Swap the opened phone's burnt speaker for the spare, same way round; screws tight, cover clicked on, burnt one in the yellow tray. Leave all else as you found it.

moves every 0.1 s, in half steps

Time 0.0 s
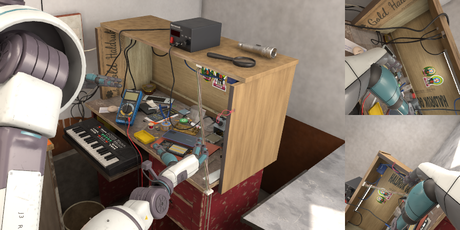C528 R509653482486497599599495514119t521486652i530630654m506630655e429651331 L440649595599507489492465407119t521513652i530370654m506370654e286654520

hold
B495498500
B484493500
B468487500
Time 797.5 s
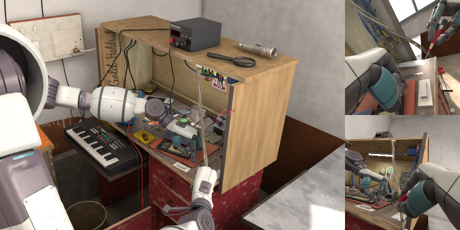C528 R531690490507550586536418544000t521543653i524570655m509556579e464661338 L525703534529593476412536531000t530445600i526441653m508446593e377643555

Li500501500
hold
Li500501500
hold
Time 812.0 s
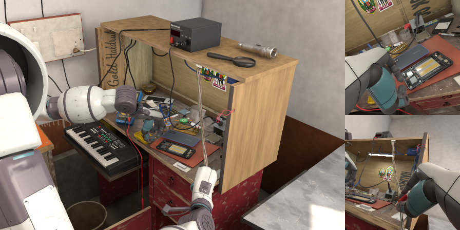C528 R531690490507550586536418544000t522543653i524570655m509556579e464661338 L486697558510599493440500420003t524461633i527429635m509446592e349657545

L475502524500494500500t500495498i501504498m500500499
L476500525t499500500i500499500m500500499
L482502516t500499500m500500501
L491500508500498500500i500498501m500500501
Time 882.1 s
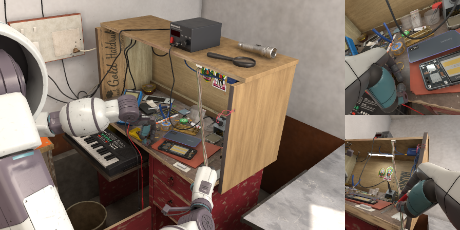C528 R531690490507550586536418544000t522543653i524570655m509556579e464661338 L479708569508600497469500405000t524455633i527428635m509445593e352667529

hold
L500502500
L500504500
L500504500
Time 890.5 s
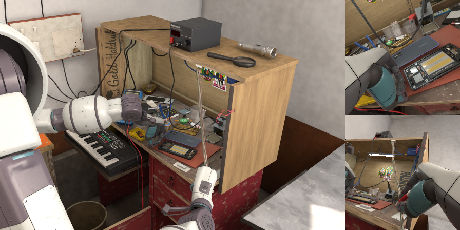C528 R531690490507550586536418544000t521543653i524570655m509556579e464661338 L487707563508600496448500415000t524451633i528435635m509446585e354665533

hold
hold
hold
Lt500499499i500501499m500500501
Lt500501500i500498500m500500503
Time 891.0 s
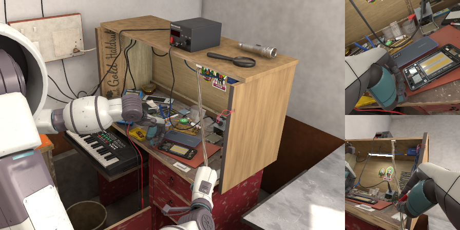C528 R531690490507550586536418544000t521543653i524570655m509556579e464661338 L488707563508600496448500415000t524451633i528435635m509446585e355665533

Lt500503500i499495500m500500506
Lt500503500i499494500m500500506
hold
hold
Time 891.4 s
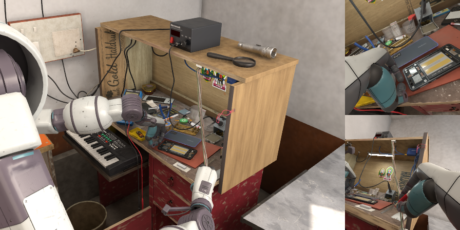C528 R531690490507550586536418544000t521543653i524570655m509556579e464661338 L488707563508600496448500415000t524454633i527429635m509446592e355665533

hold
hold
hold
hold
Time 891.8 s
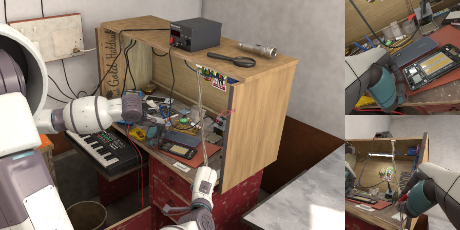C528 R531690490507550586536418544000t521543653i524570655m509556579e464661338 L488707563508600496448500415000t524455633i527428635m509446592e355665533

hold
L485496507498504501500
L468492513498508501500
L459488517500508500500
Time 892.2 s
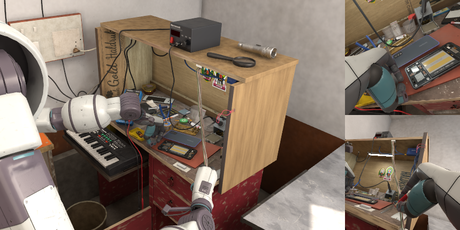C528 R531690490507550586536418544000t521543653i524570655m509556579e464661338 L485706564507600495446500416000t524455633i527428635m509446592e352664534

Rt503509497 L458490516500506500500
L459494517500504500500
L460498516
L460500516
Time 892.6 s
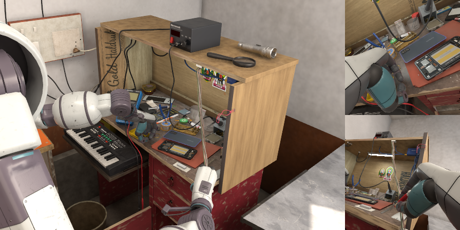C528 R531690490507550586536418544000t522543653i524570655m509556579e464661338 L476705568507600495443500418000t524455633i527428635m509446592e343662537

L462500515e463488512
L473502510
hold
hold
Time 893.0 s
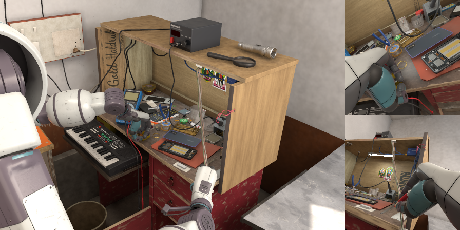C528 R531690490507550586536418544000t522543653i524570655m509556579e464660338 L471705570507600495443500418000t524455633i527428635m509446592e337660538

hold
hold
hold
L513500494
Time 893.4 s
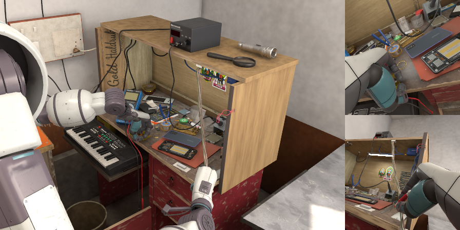C528 R531690490507550586536418544000t522543653i524570655m509556579e464661338 L471705570507600495443500418000t524455633i527428635m509446592e337661538

L529502486
L538502482
L537504483
L535502484
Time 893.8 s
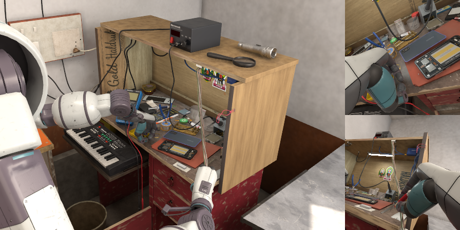C528 R531690490507550586536418544000t522543653i524570655m509556579e464661338 L478705567507600495443500418000t524455633i527428635m509446592e344662537

L535502484
L537500483
L534502483
L523500488
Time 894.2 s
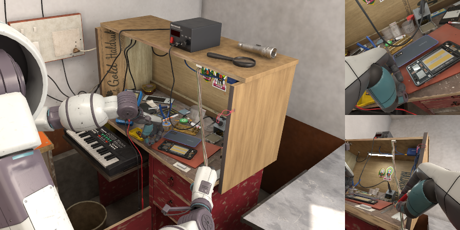C528 R531690490508550586536418544000t522543653i524570655m509556579e464661338 L485705563507600495443500418000t524455633i527428635m509446592e351664534

Rt501509498
L500500500
hold
hold
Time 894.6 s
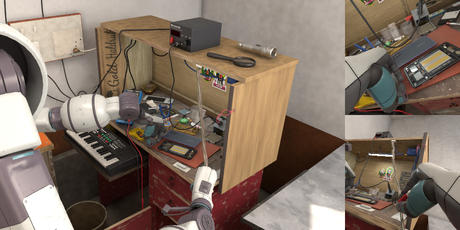C528 R531690490507550586536418544000t522543653i524570655m509556579e464661338 L486705563507600495443500418000t524455633i527428635m509446592e352664534

hold
L508498497500488500500
L513498494500476500500e533512481
L516500492500476500500
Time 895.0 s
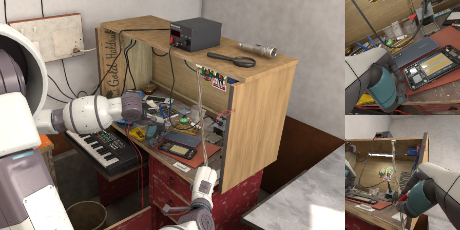C528 R531690490507550586536418544000t522543653i524570655m509556579e464661338 L487705562508600495452500412000t524455633i527428635m509446592e355665532

L511502495501484502500
L505502497501492502500
L500502500500496500500
hold
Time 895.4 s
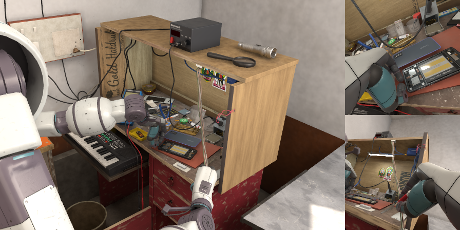C528 R531690490507550586536418544000t522543653i524570655m509556579e464661338 L488706562508600496457500410000t524455633i527428635m509446592e358666530

hold
hold
L502502499
L500506500
L500508500
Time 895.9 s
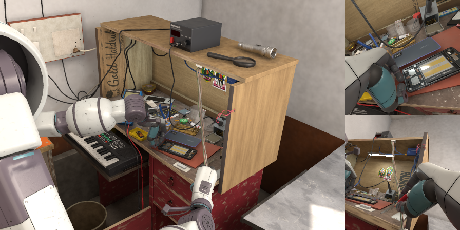C528 R531690490507550586536418544000t522543653i524570655m509556579e464661338 L489706562508600496457500410000t524455633i527428635m509446592e358666530

L500508500
hold
L500504500
hold
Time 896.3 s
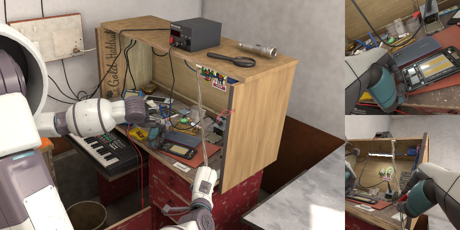C528 R531690490507550586536418544000t522543653i524570655m509556579e464661338 L488707562508600496457500410000t524455633i527428635m509446592e358667529

L500504500
L500498500
Lt500501501
hold
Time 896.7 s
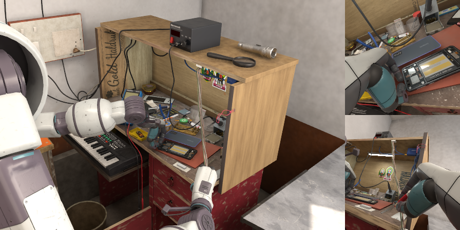C528 R531690490507550586536418544000t522543653i524570655m509556579e464661338 L488707562508600496457500410000t524455633i527428635m509446592e358667529

hold
hold
hold
hold
